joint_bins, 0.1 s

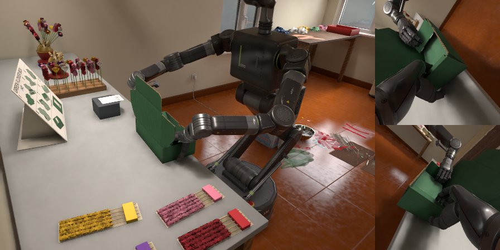R joints 67 31 -64 58 116 -63 -79, 588 -116 808, 9 29 -95, 7 95 30, 47, tips 15 17 124, 21 79 125, 4 80 125, -12 76 122, -27 78 109. L joints 61 27 -53 63 88 -66 -79, 603 137 779, 26 -4 -96, 4 100 -3, 36, tips 15 -21 125, 21 -72 126, 4 -73 125, -12 -73 122, -28 -75 109. Torso joints 245. Base. Camera 1107 875 1439, -52 -69 -50, -82 57 6

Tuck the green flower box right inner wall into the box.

129 131 125 135 122 133 134 77 128 128 128 128 128 128 128 127 128 128 128 128 128 128 128 128 128 128 128 128 128 128 111 128 128 128 128 128 128 128 128 128 128 128 128 128 128 128 128 128 128 128
